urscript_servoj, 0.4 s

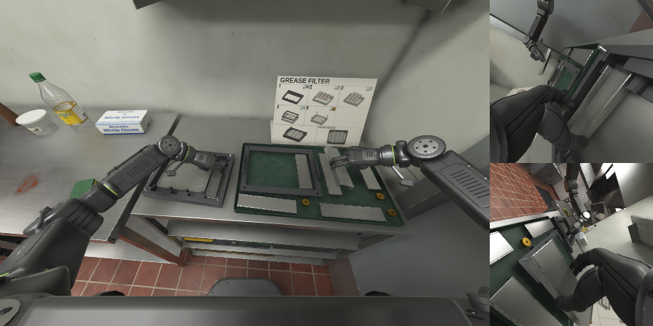R joints 17 71 -19 96 121 -62 -90, 480 -333 124, 35 22 -91, 8 96 26, 45, tips 13 10 104, 20 67 105, 5 67 105, -8 36 47, -18 35 43. L joints 44 41 -52 87 98 -60 -83, 531 124 39, 28 -21 -94, 19 97 -17, 53, tips 12 -6 104, 20 -72 105, 5 -72 105, -9 -34 54, -18 -33 49. Torso joints 788. Base. Head 0 50. Camera 130 -1 573, 63 0 -77, 0 -100 0
servoj([0.2929, 1.2359, -0.3287, 1.6721, 2.1087, -1.0818, -1.5761]) # right
rq_move(114) # right
set_thumb([0.013, 0.010, 0.104]) # right
set_index([0.020, 0.067, 0.105]) # right
set_middle([0.005, 0.067, 0.105]) # right
set_ring([-0.008, 0.036, 0.047]) # right
set_little([-0.018, 0.035, 0.043]) # right
servoj([0.7692, 0.7231, -0.9123, 1.5136, 1.7124, -1.0508, -1.4488]) # left
rq_move(86) # left
set_thumb([0.012, -0.006, 0.104]) # left
set_index([0.020, -0.072, 0.105]) # left
set_middle([0.005, -0.072, 0.105]) # left
set_ring([-0.009, -0.034, 0.054]) # left
set_little([-0.018, -0.033, 0.049]) # left
set_torso([0.788])
set_base([0.000, 0.000, 0.0000])
set_head([0.0004, 0.8801])

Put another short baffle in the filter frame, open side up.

servoj([0.3557, 1.0472, -0.3467, 1.7838, 2.2423, -0.9305, -1.3800]) # right
rq_move(160) # right
set_thumb([0.015, 0.034, 0.100]) # right
set_index([0.019, 0.056, 0.103]) # right
set_middle([0.005, 0.055, 0.102]) # right
servoj([0.7559, 0.7380, -0.7822, 1.5543, 1.9026, -1.0590, -1.3951]) # left
rq_move(67) # left
set_thumb([0.012, -0.003, 0.104]) # left
set_index([0.020, -0.075, 0.105]) # left
set_middle([0.005, -0.075, 0.105]) # left
set_ring([-0.009, -0.033, 0.055]) # left
set_little([-0.017, -0.033, 0.050]) # left
set_base([0.000, 0.000, 0.0002])
